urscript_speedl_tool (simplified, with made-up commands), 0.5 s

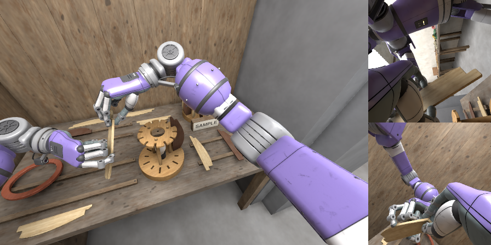R -189 230 284, -46 87 -20, -72 -49 -50, 5, tips 15 36 125, 24 56 126, 6 56 126, -10 40 66. L -200 315 254, 77 40 50, -60 19 77, 24, tips 16 -20 106, 17 -75 108, 6 -45 63, -10 -43 56. Base. Camera 558, 0 64 77, 100 0 0

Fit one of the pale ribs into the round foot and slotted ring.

right: speedl(in_tool([0.000, 0.000, 0.000, 0.00, 0.00, 0.00]), a=5)
right: rq_move(255)
right: set_thumb([0.004, 0.031, -0.011])
right: set_index([-0.004, -0.010, -0.005])
right: set_middle([0.000, -0.014, -0.006])
right: set_ring([0.000, 0.000, -0.005])
left: speedl(in_tool([0.000, 0.000, 0.000, 0.00, 0.00, 0.00]), a=5)
left: rq_move(175)
left: set_thumb([-0.003, 0.016, 0.005])
left: set_index([-0.002, -0.018, 0.006])
left: set_middle([0.000, 0.000, 0.002])
left: set_ring([0.000, 0.001, 0.002])
set_base([0.000, 0.000, 0.000])
